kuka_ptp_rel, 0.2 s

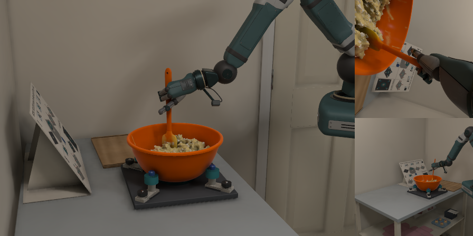R joints -28 31 116 -42 -67, 642 280 235, 88 -16 -44, 24 96 13, 0, tips 64 96 79, 23 46 56, 5 45 53. Torso joints 712. Base. Camera 29 1611 606, 36 -89 -28, -93 -38 0

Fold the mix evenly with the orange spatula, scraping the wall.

PTP_REL {A1 -4.04, A2 0.12, A3 0.53, A4 -1.30, A5 -2.14}
